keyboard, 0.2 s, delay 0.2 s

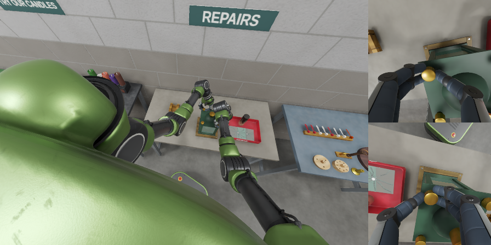R 264 818 424, -8 100 -1, -99 -9 -12, 15, tips 0 -16 145, 12 14 146, -12 17 147. L 161 818 568, -7 100 4, 89 8 -45, 15, tips 0 17 144, 12 -15 145, -12 -15 146. Base. Camera 1018, 0 88 48, 100 0 0

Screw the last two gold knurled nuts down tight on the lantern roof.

R> r1 s1 e24 x15 L> a1 e24 x14
